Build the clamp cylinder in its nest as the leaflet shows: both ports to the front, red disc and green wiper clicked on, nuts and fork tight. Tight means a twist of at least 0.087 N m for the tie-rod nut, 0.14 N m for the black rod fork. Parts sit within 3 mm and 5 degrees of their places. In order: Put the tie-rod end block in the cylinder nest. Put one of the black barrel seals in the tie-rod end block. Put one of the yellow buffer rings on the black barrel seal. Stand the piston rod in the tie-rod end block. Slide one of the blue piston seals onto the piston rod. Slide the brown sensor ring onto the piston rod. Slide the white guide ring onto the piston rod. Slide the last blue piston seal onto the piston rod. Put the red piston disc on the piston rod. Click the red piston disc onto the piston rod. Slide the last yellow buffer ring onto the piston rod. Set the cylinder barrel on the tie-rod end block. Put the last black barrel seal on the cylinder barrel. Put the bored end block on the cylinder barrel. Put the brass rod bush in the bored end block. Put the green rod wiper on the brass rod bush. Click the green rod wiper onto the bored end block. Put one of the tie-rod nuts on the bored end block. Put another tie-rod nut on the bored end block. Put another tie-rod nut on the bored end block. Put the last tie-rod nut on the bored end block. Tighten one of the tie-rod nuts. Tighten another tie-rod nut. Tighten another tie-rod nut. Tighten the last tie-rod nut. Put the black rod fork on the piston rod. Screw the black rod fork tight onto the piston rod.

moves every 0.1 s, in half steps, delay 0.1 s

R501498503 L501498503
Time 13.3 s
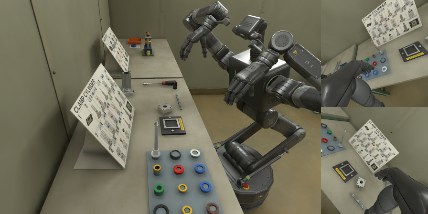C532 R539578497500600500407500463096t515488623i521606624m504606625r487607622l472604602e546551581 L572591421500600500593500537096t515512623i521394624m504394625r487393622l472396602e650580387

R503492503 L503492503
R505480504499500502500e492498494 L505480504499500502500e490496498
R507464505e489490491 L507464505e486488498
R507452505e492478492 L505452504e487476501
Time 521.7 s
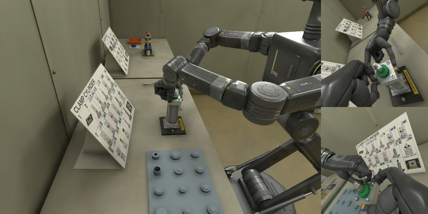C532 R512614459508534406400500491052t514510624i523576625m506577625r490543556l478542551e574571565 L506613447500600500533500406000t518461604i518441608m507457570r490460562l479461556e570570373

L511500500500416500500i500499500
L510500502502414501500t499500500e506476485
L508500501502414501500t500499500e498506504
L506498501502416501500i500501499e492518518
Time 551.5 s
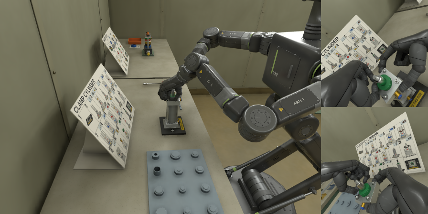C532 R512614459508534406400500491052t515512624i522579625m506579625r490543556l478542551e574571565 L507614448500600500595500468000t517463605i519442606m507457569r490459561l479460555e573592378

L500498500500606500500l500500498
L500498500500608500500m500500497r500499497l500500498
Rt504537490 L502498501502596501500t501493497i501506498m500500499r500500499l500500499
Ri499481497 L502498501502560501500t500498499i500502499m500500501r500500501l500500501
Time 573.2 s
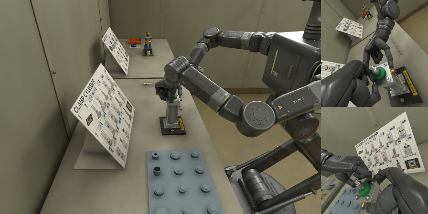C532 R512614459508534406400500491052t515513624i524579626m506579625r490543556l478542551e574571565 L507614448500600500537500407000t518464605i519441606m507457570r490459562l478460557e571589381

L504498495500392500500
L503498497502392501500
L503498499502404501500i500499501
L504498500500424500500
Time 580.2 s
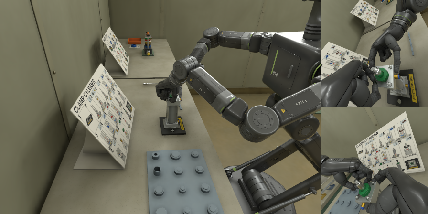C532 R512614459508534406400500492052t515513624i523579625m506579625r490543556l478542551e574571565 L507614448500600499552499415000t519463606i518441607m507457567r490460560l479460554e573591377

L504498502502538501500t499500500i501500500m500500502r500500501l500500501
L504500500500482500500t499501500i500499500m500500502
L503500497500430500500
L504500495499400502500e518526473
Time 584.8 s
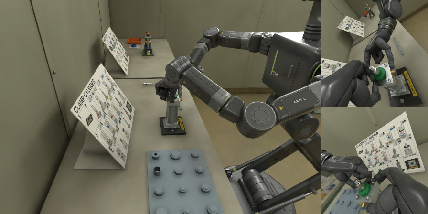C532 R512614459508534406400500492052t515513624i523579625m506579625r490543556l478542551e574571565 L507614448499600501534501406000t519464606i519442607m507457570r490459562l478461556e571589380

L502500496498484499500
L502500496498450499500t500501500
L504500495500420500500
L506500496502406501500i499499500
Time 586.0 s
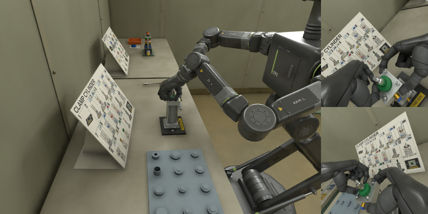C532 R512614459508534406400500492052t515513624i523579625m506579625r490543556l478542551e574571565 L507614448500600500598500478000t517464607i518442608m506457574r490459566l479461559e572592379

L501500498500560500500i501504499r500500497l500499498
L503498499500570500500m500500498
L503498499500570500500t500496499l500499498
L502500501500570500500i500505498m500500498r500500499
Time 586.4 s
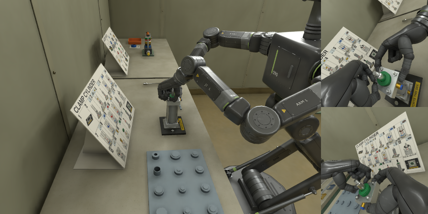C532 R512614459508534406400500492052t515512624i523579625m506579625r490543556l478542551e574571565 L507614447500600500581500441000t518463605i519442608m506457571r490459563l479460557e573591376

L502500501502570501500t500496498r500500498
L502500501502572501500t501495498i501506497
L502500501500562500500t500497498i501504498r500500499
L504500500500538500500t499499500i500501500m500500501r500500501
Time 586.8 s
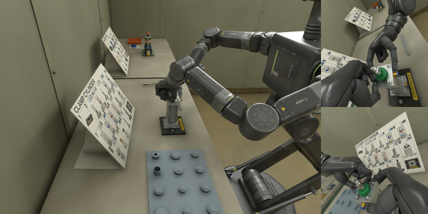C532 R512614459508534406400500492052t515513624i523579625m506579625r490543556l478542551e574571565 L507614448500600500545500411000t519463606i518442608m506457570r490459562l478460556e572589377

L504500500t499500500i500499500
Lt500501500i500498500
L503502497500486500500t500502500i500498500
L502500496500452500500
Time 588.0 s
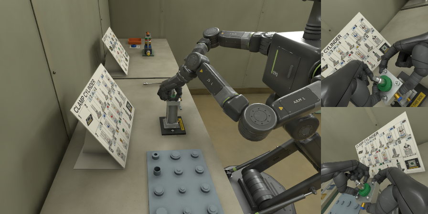C532 R512614459508534406400500492052t515513624i523579625m506579625r490543556l478542551e574571565 L507614447500600500598500480003t518466606i518440607m506457571r490459563l478460556e572591378

L503498499500500500500
Lt499499501i499500501m500500504r500500504l501501504
L503500499t499496501i500505501
Li500505500r500500503
L503500497500502500500t500499500i501505500
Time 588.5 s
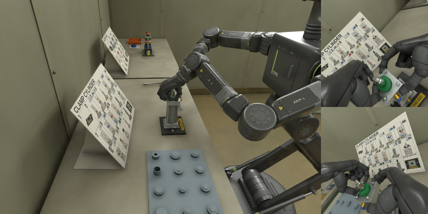C532 R512614459508534406400500492052t515513624i523579625m506579625r490543556l478542551e574571565 L507614448500600500598500480002t517465606i518440608m506457573r490460566l479461559e572591379

L503502497500508500500t501500498i501502498
L502502496498530499500t501498497i501504497m500499498r500500498l500500498
L503502499498552499500t500496498i500504498r500500497
L503500499500566500500m500500497l500500498
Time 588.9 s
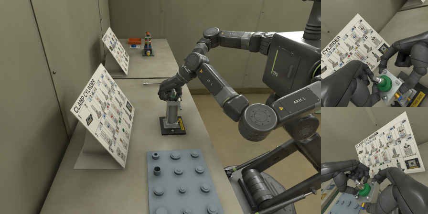C532 R512614459508534406400500491052t515512624i523579625m506579625r490543556l478542551e574571565 L507614448500600500596500472000t518465606i519442607m506457574r490459566l479461560e572591378

L503500499502570501500l500500498
L503500499500572500500t500497499m500500498r500500498
L503500499500572500500i501505498
L503500499500570500500l500499499
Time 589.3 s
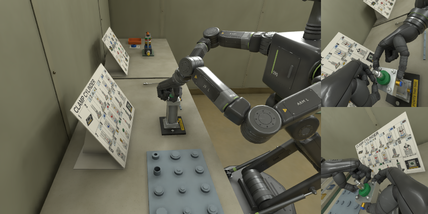C532 R512614459508534406400500492052t515513624i523579625m506579625r490543556l478542551e574571565 L507614448500600500573500432000t518463605i518442608m506457571r490460563l479461557e573590375

L502500501502570501500i501504498m500500499
L503500499502552501500t500499499i500502499l501500500
Lt500499500i500499500m500500501l500501501
L503502497500506500500t500501500m500500501
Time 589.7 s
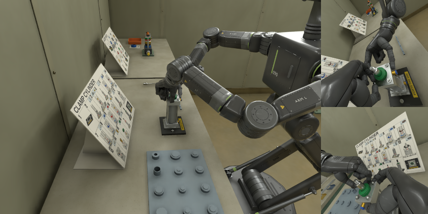C532 R512614459508534406400500492052t515513624i523579625m506579625r490543556l478542551e574571565 L507614448500600500537500407000t518464606i519442608m506456570r490460562l479460556e571588378

L503500497500498500500t500502500i500498500
L502500496500470500500i500498500
L502500496500434500500
L504500495500412500500i499498501
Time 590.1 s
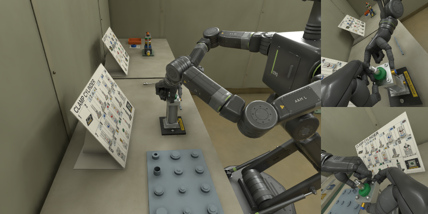C532 R512614459508534406400500492052t515513624i523579625m506579625r490543556l478542551e574571565 L507614448500600500541500409002t518465606i519441607m506456571r490460562l478461557e572588378

L504500495500406500500
L503500497500404500500
L503500497500404500500t500499501i500500501m500500504r500500504l501500503
L503498497500430500500t499496501i500504501e490496524
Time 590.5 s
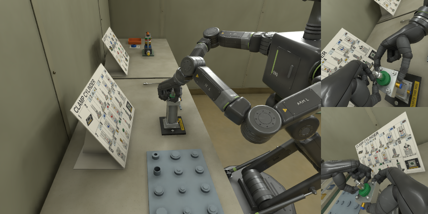C532 R512614459508534406400500492052t515513624i523579625m506579625r490543556l478542551e574571565 L507614448500600500587500451003t518466606i518440607m506456571r490460562l478461557e573590375

L503498499499466502500m500500503
L502500496497494501500i500499500
L503500497498508499500t501498498i501503498m500500499l500500499
L502500496501530498500m500500498r500500498l500500498
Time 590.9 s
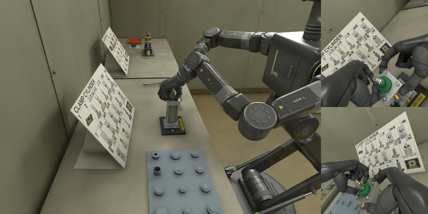C532 R512614459508534406400500492052t515513624i523579625m506579625r490543556l478542551e574571565 L507614448499600500598501480000t517464607i518442608m506456574r491460566l479461560e572590378

L501500498500552500500m500500497
L501500498500566500500t500498499r499500497l500499498
L503500499500570500500m500500498
L503500499500572500500t499497499i500504499
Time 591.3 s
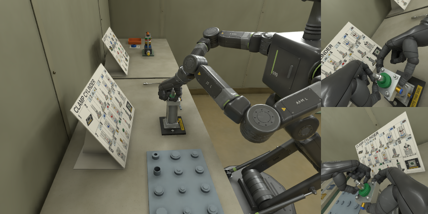C532 R512614459508534406400500492052t515513624i523579625m506579625r490543556l478542551e574571565 L507614448500600500588500452000t518464606i519442607m506456572r490460564l479461558e573589375

L503500499500570500500t500497499m500500498l500500499
L502500501500570500500i501505498r500499499
L502500501500570500500i501504498
L503500499502550501500t499499499i500502499m500500501r500500499
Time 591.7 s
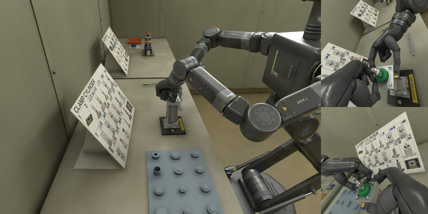C532 R512614459508534406400500492052t515513624i523579625m506579625r490543556l478542551e574571565 L507614448500600500555500416000t518463606i518442607m506456570r490459563l478460557e572588376

L503500499500524500500t499500500i499500500r500501501l500500501
L503500497500506500500t500501500i500499500
L503500497500498500500t500502500i500498500
L503500497500470500500
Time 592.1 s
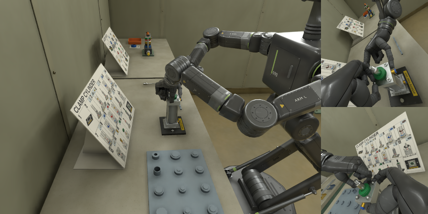C532 R512614459508534406400500492052t515513624i523579625m506579625r490543556l478542551e574571565 L507614448500600500535500406000t518464606i518442607m507456570r490460563l478460557e571587378

L503500497500434500500
L504498495500412500500
L504498495500404500500i499498501
L503500497500402500500
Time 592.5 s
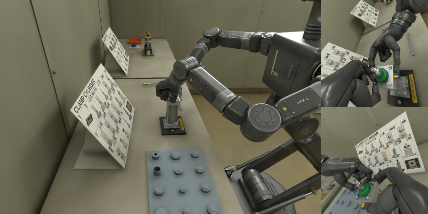C532 R512614459508534406400500492052t515513624i523579625m506579625r490543556l478542551e574571565 L507614448500600500566500425002t518466605i519441607m506456571r490460563l478460557e573589374

L504500500502404501500
L503498499502432501500e492496523
L503498499500468500500
hold
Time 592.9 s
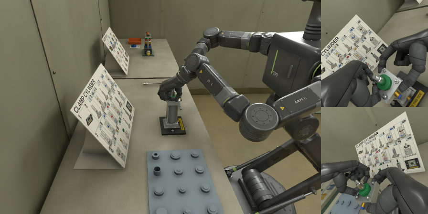C532 R512614459508534406400500492052t515513624i523579625m506579625r490543556l478542551e574571565 L507614448500600501597500477003t518466605i518440607m507456571r490460563l478460557e572589377

Lm500500501
Lr500500501
L502488496t499501501
L502466490
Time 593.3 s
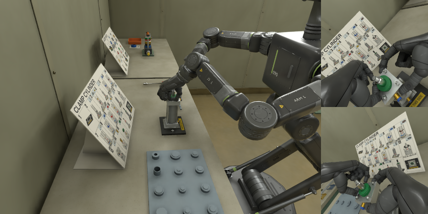C532 R512614459508534406400500492052t515513624i523579625m506579625r490543556l478542551e574571565 L507614447500600500598500480003t518466605i518439608m507456571r490460564l478460557e572589378

L504448486500496500500m500500501r500500501l501500501
L509448484500484500500m500500502r500500501
Rt504537490 L510458487500472500500r500500502
L512474492500466500500t500501500m500500502l500500501
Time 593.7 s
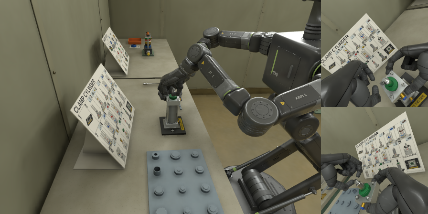C532 R512614459508534406400500492052t515513624i523579625m506579625r490543556l478542551e574571565 L508605445500600500599500487004t517467606i518439608m507456573r490460565l479460558e571585378

L512486498500462500500
L514494502500460500500e490482519
L513494501500460500500e487464514
L513496501500460500500e487452514
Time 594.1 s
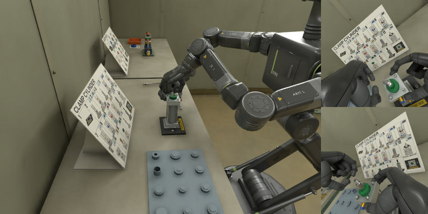C532 R512614459508534406400500492052t515513624i523579625m506579625r490543556l478542551e574571565 L510603445500600500599500514005t517467606i518439608m507457574r490460566l478460559e569582381

L512496503500460500500e489448515
L512498503500462500500e490452524
L513496501500462500500e491454527
L512496503500460500500e493452527
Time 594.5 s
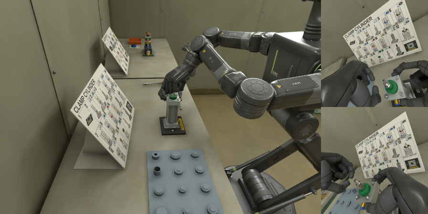C532 R512614459508534406400500491052t515513624i523579625m506579625r490543556l478542551e574571565 L512603446500600500591500541005t517468606i518439608m507457574r490460566l478460559e567573384

L512498503500460500500e492450534
L512498503500460500500e495452533
L513496501500460500500e497454533
L513496501500460500500e498458534
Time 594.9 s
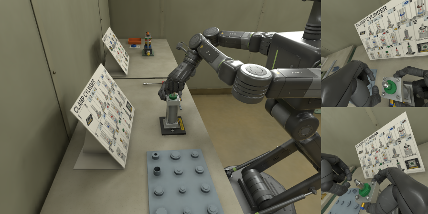C532 R512614459508534406400500491052t515512624i523579625m506579625r490543556l478542551e574571565 L514603447500600500576500565005t517468606i518439608m507457574r490460566l478460559e565563390

L512496503500462500500e500458541
Re499496497 L512498503500462500500e501460539
L514496504500462500500e502464540
L514500502501460498500e504468541
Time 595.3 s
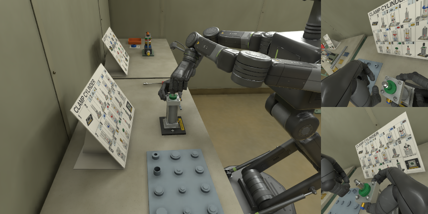C532 R512614459508534406400500491052t515512624i523579625m506579625r490543556l478542551e574571565 L516603448499600500556500583005t517468606i518439608m507457574r490460566l478460559e565554397

L513500501500460500500e502484540
L510502502500460500500e501502538
L512518503500464500500
L508534501500474500500
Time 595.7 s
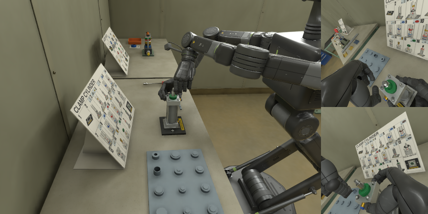C532 R512614459508534406400500491052t515513624i523579625m506579625r490543556l478542551e574570565 L518604449500600500530500595005t517468606i518439608m507457574r490460566l478460559e566551404

L507542499500484500500
L505526498
hold
L503498499
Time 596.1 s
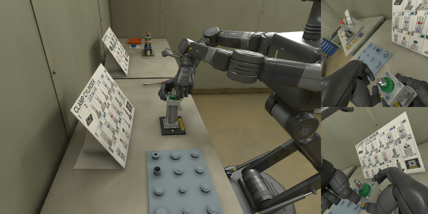C532 R512614459508534406400500491052t515512624i523579625m506579625r490543556l478542551e574570565 L519610449500600500520500598005t517468606i518439608m507457574r490460566l478460559e565556407

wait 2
L503504499501500498500
L501510498
Rt502537490 L501516498
L502516496
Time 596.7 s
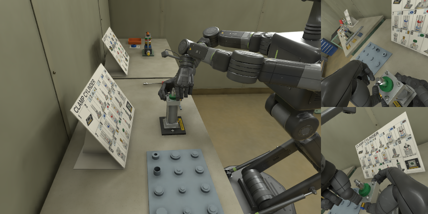C532 R512614459508534406400500491052t515512624i523579625m506579625r490543556l478542551e574570565 L519611449501600500520500598005t517468606i518439608m507457574r490460566l478460559e565557407

L503512497
hold
hold
Lt500496500i500504500
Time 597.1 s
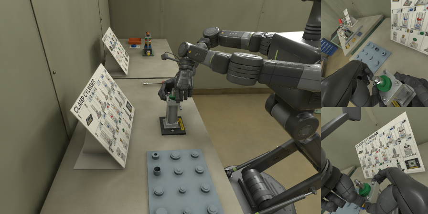C532 R512614459508534406400500491052t515513624i523579625m506579625r490543556l478542551e574570565 L519614449501600500520500598005t517467606i518439608m507457574r490460566l478460559e565558407

L503498499500502500500t500498500i500502500
L501498498500526500500t501495498i501505498m500500498r500500498l501500499
L501498498500556500500t501492496i502508495m500500497r500500497l501500497e500480459
L502498496500586500500t501490495i502511493
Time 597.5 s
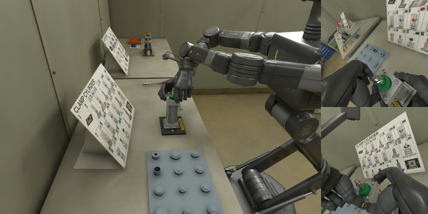C532 R512614459508534406400500491052t515513624i523579625m506579625r490543556l478542551e574570565 L519614449501600500531500595002t518465605i518439608m507456573r490460565l479460559e565558406

L499498497502608501500m500500497r500500497
L498500499502620501500i502513493m500500497r500500497l500500498e513476399
L497498501502614501500t500493497i502510495m500500498r500500498
L498498506502576501500t500498499i500503499m500500501r500500501l501500500
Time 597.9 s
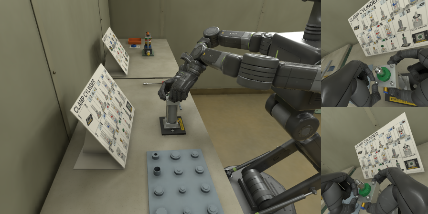C532 R511614460508534406400500492052t515513624i523579625m506580625r490543556l478542551e574570565 L519614447501600500587500550000t518464605i518440608m507456569r490460561l479460555e566553389

L499498508502526501500t500501501i499498501m500500502l500500501
L503498512503466499500t501504501i499496501
L505498513501416498500e483508586
L503498512500388500500e483512612
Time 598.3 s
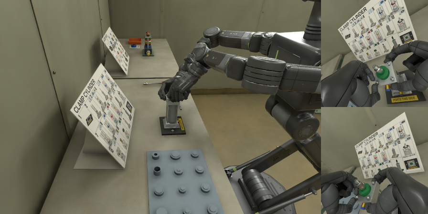C532 R511614460508534406400501492052t514513624i523579625m506580625r490543556l478542551e575571566 L518614447501600501589499545002t517464605i518438608m507456571r490460563l478460556e568552383

L502498510497382501500t501500500e490520611
L505498504497396501500e495526593
L506498501498416499500t500500501i500502499m499500503r500500503l501501503
L503498497500450500500t500496499i501505497m500500502r500499502l501500502
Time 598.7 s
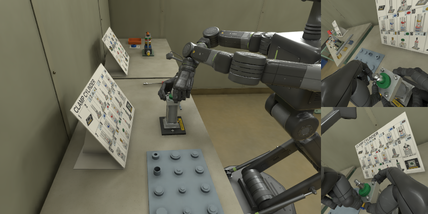C532 R511614460508534406400500492052t515513624i523579625m506580625r490543556l478542551e574571565 L518614449501600500534499594003t518465605i518437608m507456571r490460563l478460556e565556403

L503498497500484500500t501492497i502509495m500500499r500499499l501500500
L503498497500524500500t501489495i502511494m500500497r500500497l501500497
L502498496500558500500i502510495m500500497r500500497l500500497
L500498496500588500500m500500497r500500497e503472432
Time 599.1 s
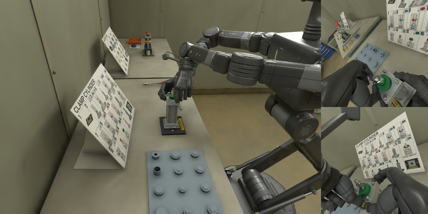C532 R511614460508534406400500492052t515513624i523579625m506580625r490543556l478542551e574570565 L519614449501600500531499595001t519464605i518439608m506457570r490460563l479461556e565558406

L500498496502608501500m500500497r500500497l500500498
L496500498502618501500i502511494m500500497l501499498
L497500501502614501500t500493496i502508495r500500498l500500499e516492400
L498498506502576501500t501498499i500502499m500500501r500500501
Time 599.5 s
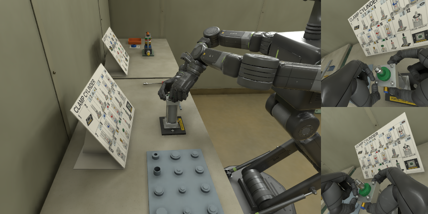C532 R511614460507534406400500492052t515513624i523580625m506580625r490543556l478542551e574570565 L519614447501600500587499550000t518463605i518440607m506457567r490460560l479460554e566553389

Rt504536491 L499498508502528501500t501503501i500498501m500500502l500500502
L501496513502466501500
L503498512500416500500l500500501e483506586
L503498512500390500500i500499500e482514608
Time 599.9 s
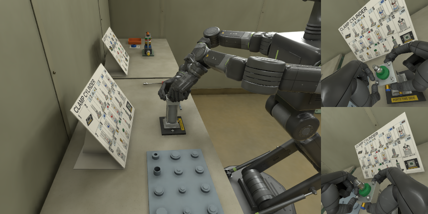C532 R511614460508534406400501492052t515513624i523579625m506580625r490543556l478542551e575571566 L518614447501600500589499546002t517464605i518438608m506457568r490460561l479460555e568553383

L503498508498384499500e488522610
L503498503498398499500
L504498500498416499500t500499500i500502499m500500506r500500505l501501504
L505498498499448502500t500494498i501506497m500500504r500499503l501500503
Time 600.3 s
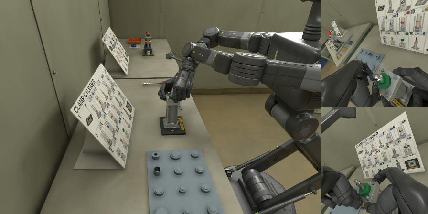C532 R511614460508534406400500491052t515513624i523579625m506580625r490543556l478542551e574570565 L518614449501600501535499594003t518465606i518437608m506457569r490460561l478460555e565556402

L505498498499482502500t500492496i501508496m500499500r500499500l500499500
L502498496500524500500t500495498i501504498m500500497r500500497l500500498e500486489
L502498496500558500500i501505498m500500497r500500497l500500498
L500498496500588500500t500495498m500500497r499499498l500499498
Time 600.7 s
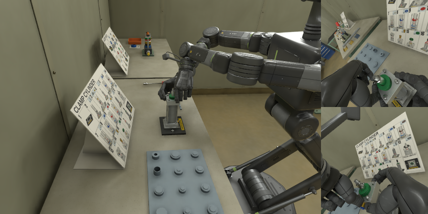C532 R512614460508534406400500492052t515513624i523579625m506580625r490543556l478542551e574570565 L519614449501600500531500595001t518464606i518439607m507456570r491460562l479460556e565558406

L500500496502608501500t500494497i501507497m500500497r499499498l500499498
L497500497502618501500t500493497i502508496e512478401
L497500501502614501500t500495498i501506497m500500499
R505498493500498500500 L498498506502576501500t500499499i500502499m500500501
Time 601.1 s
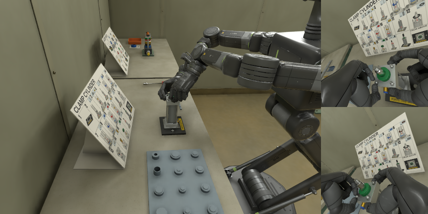C532 R511614460507534406400500492052t515513624i523579625m506580625r490543556l478542551e574570565 L519614447501600500587500550000t518463605i518439607m507456567r490459560l478460554e566553389

L500498511503528499500t501501500i500499500r500500501l500500501
L501498513503464499500t501503501
R506498492 L503498512500416500500e484504584
L502498512500390500500e483514606
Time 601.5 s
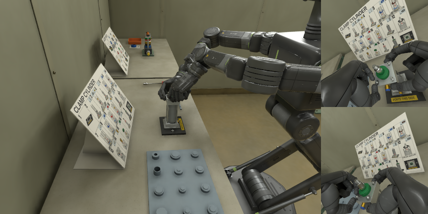C532 R511614460508534406400500492052t515513624i523579625m506580625r490543556l478542551e575571566 L518614447501600501589499546002t516464605i518438607m507456568r490459560l478460555e568553383

L502496510498384499500e489524608
L504498506498396499500e495528593
L504498502497416501500t504499500i500501500
L505498498497452501500
